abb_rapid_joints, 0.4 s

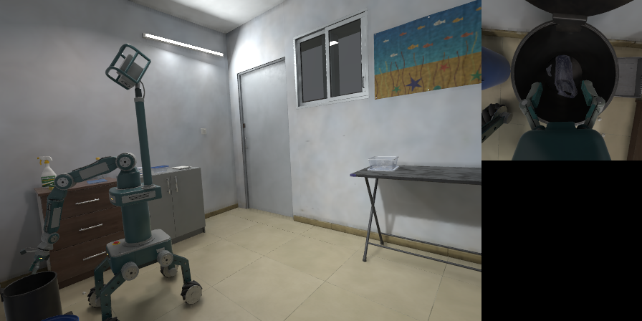R joints 20 98 68 -52 -21 -160, 572 -137 411, 51 12 -85, 26 -97 2, 60. Base. Camera 354 1695 1107, -60 -80 -9, -79 60 -7
MoveAbsJ [19.7,98.2,67.8,-52.4,-21.1,-160.3], vmax, fine, tool0;
g_MoveTo 59.7;
Set_base [0.0,0.0,0.0];

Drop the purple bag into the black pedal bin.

MoveAbsJ [21.0,84.0,86.3,-46.2,-25.8,-168.5], vmax, fine, tool0;
Set_base [-0.1,-0.1,0.0];
